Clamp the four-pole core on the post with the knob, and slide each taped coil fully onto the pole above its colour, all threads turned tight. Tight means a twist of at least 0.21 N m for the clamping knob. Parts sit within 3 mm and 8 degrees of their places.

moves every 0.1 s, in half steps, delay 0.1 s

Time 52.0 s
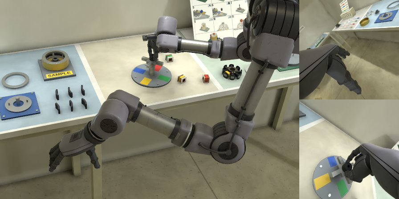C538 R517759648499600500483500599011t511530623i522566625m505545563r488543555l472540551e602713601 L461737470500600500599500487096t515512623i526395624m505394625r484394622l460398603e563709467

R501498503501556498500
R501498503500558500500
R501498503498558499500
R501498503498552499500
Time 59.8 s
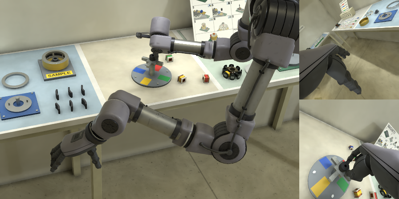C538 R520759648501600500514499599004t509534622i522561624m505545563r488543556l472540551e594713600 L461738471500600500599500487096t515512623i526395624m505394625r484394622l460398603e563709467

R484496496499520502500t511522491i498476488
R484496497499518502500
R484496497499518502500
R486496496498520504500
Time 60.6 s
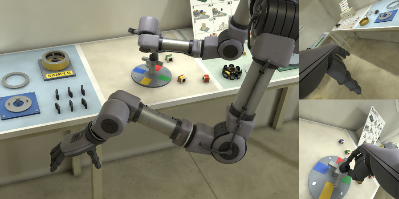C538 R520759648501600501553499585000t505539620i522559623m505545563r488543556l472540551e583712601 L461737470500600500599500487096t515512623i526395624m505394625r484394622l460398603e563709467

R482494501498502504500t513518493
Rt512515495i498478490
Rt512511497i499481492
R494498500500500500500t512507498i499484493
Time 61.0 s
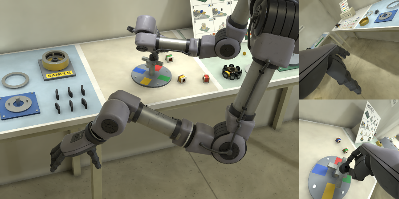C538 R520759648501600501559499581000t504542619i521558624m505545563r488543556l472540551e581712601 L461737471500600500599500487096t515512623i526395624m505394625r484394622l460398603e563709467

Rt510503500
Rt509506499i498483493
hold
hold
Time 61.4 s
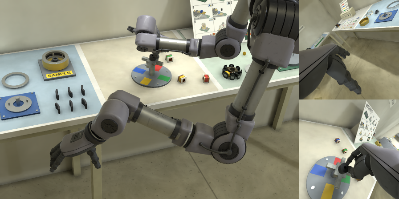C538 R521759648502600502559498581000t508546619i521556624m505545563r488543556l472540551e582712601 L461737471500600500599500487096t515512623i526395624m505394625r484394622l460398603e563709467

Rt507506498i499483493
R483500499t506503500i499487495m500500501r500500501l500500501
R477498499497496503500t503490503i500500499m500499505r500498505l500498504
R474498500496496505500t507477505i501513501m500501507r500500507l500499505
Rt507473505i501516501m500499509r500498508l501498507
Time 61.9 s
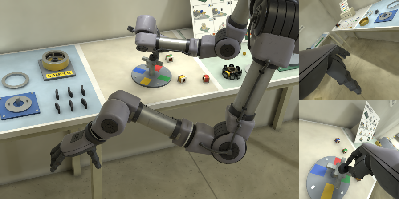C538 R520758648502600501559498581000t507547619i521558624m505544566r488542559l473539554e581712601 L461738471500600500599500487096t515512623i526395624m505394625r484394622l460398603e563709467

Rt509469506i501515501m500499507r500498506
Rt512466506i501507501
Rt514469504i500501500r500500501
Rt506491500
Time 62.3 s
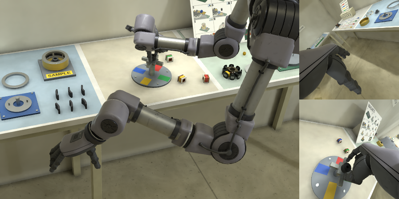C538 R517758648500600500558500581029t515515625i523574626m505543574r489540566l473538559e581711601 L460737470500600500599500487096t515512623i526395624m505394625r484394622l460398603e563709467

Rt499506500
Rt497510500
Rt497508500
hold
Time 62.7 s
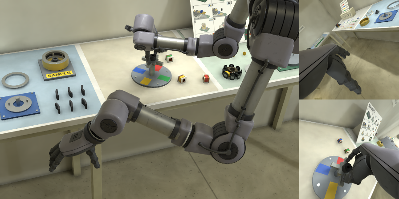C538 R517758648500600500558500581027t516517625i523573625m505543574r489540566l473538559e580711601 L461737470500600500599500487096t515512623i526395624m505394625r484394622l460398603e563709467

hold
Rt500501500
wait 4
R500500500500494500500
R500500500500482500500
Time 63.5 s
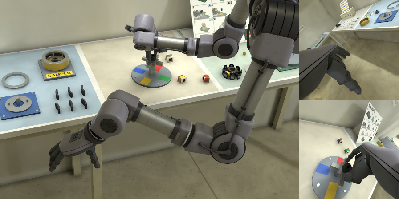C538 R517758648500600500558500582024t515519624i523573625m505543574r489540566l473538559e580711601 L461737471500600500599500487096t515512623i526395624m505394625r484394622l460398603e563709467

R500500500500462500500
R502500501500438500500
R502500501500418500500
R502500501500404500500
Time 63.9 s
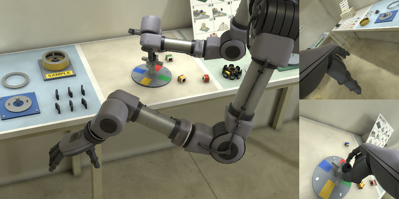C538 R517758648500600500527500596024t515519624i523573625m505543574r489540566l473538559e587712600 L461737471500600500599500487096t515512623i526395624m505394625r484394622l460398603e563709467

R501500503502404501500
R501500503501414503500
R499498502499442502500
R500498500499474502500
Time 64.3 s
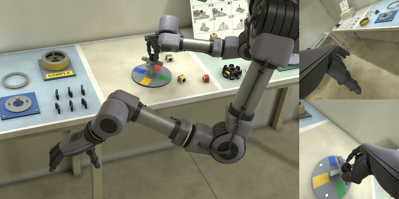C538 R518758648501600500464500593024t515519624i523573625m505543574r489540566l473538559e604713602 L461737471500600500599500487096t515512623i526395624m505394625r484394622l460398603e563709467

R498500499
hold
R500500500500500500500
hold
R500500500
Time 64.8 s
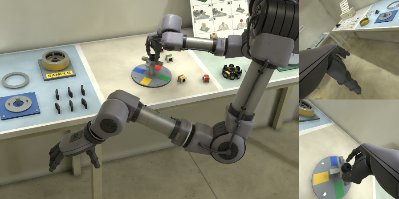C538 R517758648500600500458500591024t515519624i523573625m505543574r489540566l473538559e607712604 L461737471500600500599500487096t515512623i526395624m505394625r484394622l460398603e563709467

Rt500504500i500497500
Rt500508500i499493500
Rt500510500i499490500
R500502500t500508500
Rt501510497i500492497m500500499r500500499l500500499
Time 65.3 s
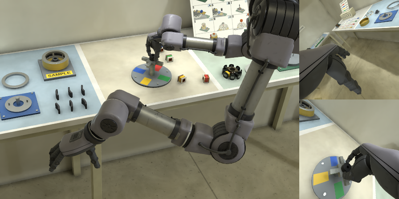C538 R517758648500600500458500591015t515525625i522567626m505543574r489540566l473538559e607712604 L461737471500600500599500487096t515512623i526395624m505394625r484394622l460398603e563709467

Rt502525491i498478490m500500497r500500497l500500498
Rt505538482i497466481l500500497
R500500500500498500500t505538483i497466482m500500497r500500497
Rt506539482i497464481m500500497r500500497l500500498
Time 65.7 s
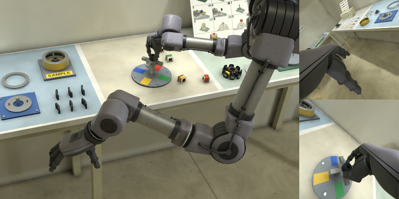C538 R517759648500600500459500591012t514527624i522564625m505543572r489540563l473538557e607712604 L461737470500600500599500487096t515512623i526395624m505394625r484394622l460398603e563709467

Rm500500497l500500498
Rm500500497r500500497l500500498
R501500503500508500500m500500497l500500498
R501500503500522500500m500500497r500501497l500501498
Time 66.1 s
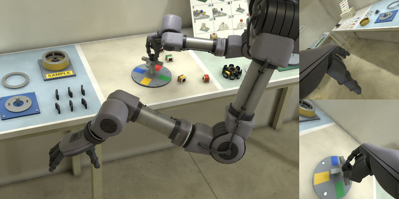C538 R517758648500600500458500591011t513528624i522565625m505543568r489540560l473538555e607712604 L461737470500600500599500487096t515512623i526395624m505394625r484394622l460398603e563709467

R501500503501536498500
R501500503501548498500t509539482m500500497r500501498l500501498
R502500501500556500500
R504498502500558500500
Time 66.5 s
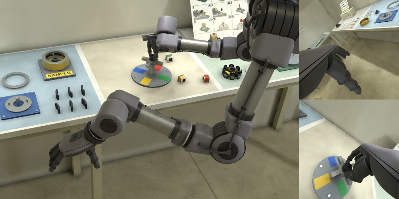C538 R517759648500600500481500598010t509528623i522564625m505543565r488541557l473539552e601713601 L461737470500600500599500487096t515512623i526395624m505394625r484394622l460398603e563709467

R504498502501558498500t515538482m500501499r500501499l500501499
R504498500501558498500
R505498498501550498500t519537483i497467482l500501499
R505498498499536497500
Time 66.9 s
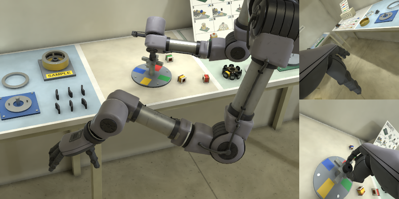C538 R517759648499600500521500598009t504529623i522562624m505544563r488542556l472540551e590713599 L460737471500600500599500487096t515512623i526395624m505394625r484394622l460398603e563709467

R505498498499526497500t521536484i498468483m500501500
R498498499500520500500t519535485
R496498498500520500500i498469484
R496498498498522499500t520535485
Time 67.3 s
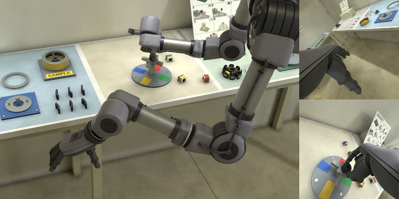C538 R518759648500600500541500591010t506529623i522563624m505545563r488542556l472540550e586712600 L461737471500600500599500487096t515512623i526395624m505394625r484394622l460398603e563709467

R494498500499522502500
R488498502499520502500t517533485
R488498502499520502500
R488498503499520502500
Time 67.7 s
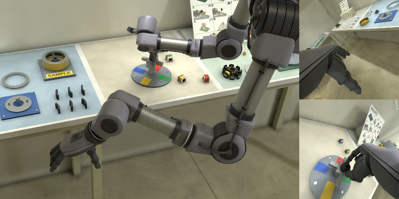C538 R519759647501600500553500585009t509530623i522563624m505545563r488542556l472540550e582712601 L461737470500600500599500487096t515512623i526395624m505394625r484394622l460398603e563709467

R485498505501520503500
R484496506501520503500
R484496506501516503500t509531487i498471485
hold
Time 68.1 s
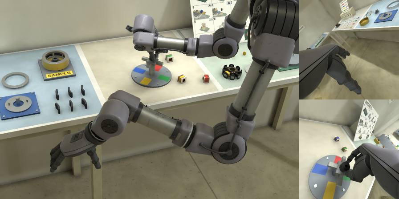C538 R519759647501600499564500576007t510532623i522562624m505545563r488542556l472540550e579711602 L461737470500600500599500487096t515512623i526395624m505394625r484394622l460398603e563709467

hold
Rt511528488
R495498502500500500500
hold
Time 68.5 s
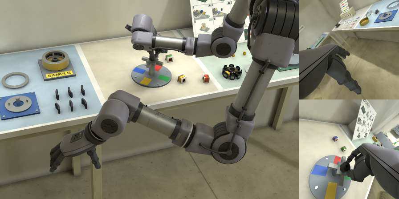C538 R519759647501600500567499574005t506534622i522562624m505545563r488542556l472540550e578711602 L461737470500600500599500487096t515512623i526395624m505394625r484394622l460398603e563709467

hold
R493498501
hold
R497500501500500500500
hold
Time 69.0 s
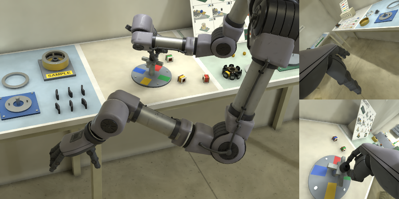C538 R519759647502600500568499574003t506535621i522561624m505545563r488542556l472540550e578711602 L461737470500600500599500487096t515512623i526395624m505394625r484394622l460398603e563709467

Rt512525489i498473486
R496498500
R493498501t511523491i498475488l500500501
R481494503500498504500t507507498i499488495m500499503r500499503l500499503
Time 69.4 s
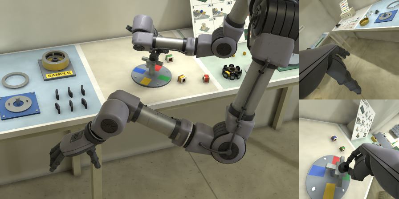C538 R521759647503600500568498573000t510547617i521555622m505545563r488542556l472540550e579711602 L461737471500600500599500487096t515512623i526395624m505394625r484394622l460398603e563709467

R471492503500498506500t503480507i501509502m500498507r500498508l500499504
Rt502469509i502518504m500500508r500499507l501497506
Rt503464509i502519503m500500504r500499506l501498506
Rt505459510i501512502m500500505r500499504
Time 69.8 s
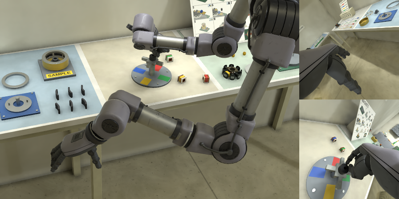C538 R521758648502600500568498573000t510550615i522567625m505544570r489541563l473537556e579711602 L462738471500600500599500487096t515512623i526395624m505394625r484394622l460398603e563709467

Rt507455509i500503500l500501502
Rt509451508r500500501
Rt512449507
Rt515452504
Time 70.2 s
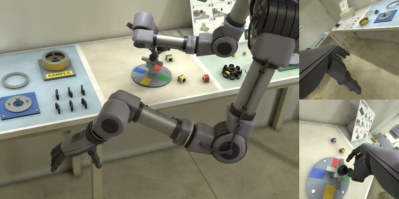C538 R520756648502600500567499574010t506534619i523573626m505544574r489540566l473538559e579711603 L462738471500600500599500487096t515512623i526395624m505394625r484394622l460398603e563708467

Rt511483500
Rt498515501
R502498501t495523501
Rt495518500
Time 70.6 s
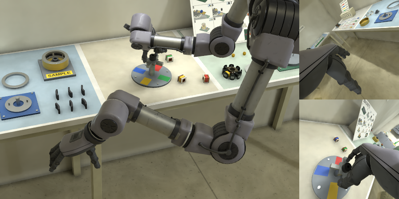C538 R517758648501600500567500574038t518506625i523573626m505544574r489540566l473538559e577711602 L461737471500600500599500487096t515512623i526395624m505394625r484394622l460398603e563709467

R500498500500496500500t498509500
R500500500500486500500
R500500500499472502500
R502502501499448502500
